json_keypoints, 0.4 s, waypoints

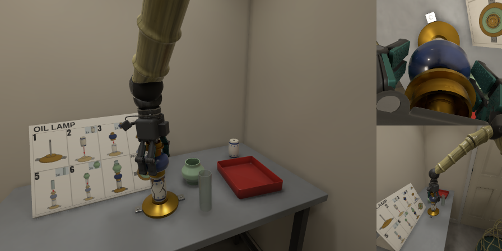R 839 -3 157, 1 0 -100, 80 -61 1, 92. Base. Camera 352 82 422, 88 -36 -30, -39 -92 -5
{"arm": {"points": [837.8, -2.7, 276.6, 794.3, 31.4, 156.1, 883.8, -36.7, 157.0]}, "base": [0.0, 0.0, 0.000]}

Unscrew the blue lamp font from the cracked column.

{"arm": {"points": [838.7, -3.0, 276.7, 801.8, 25.8, 156.3, 878.0, -31.7, 157.1]}, "base": [0.2, 0.0, 0.001]}
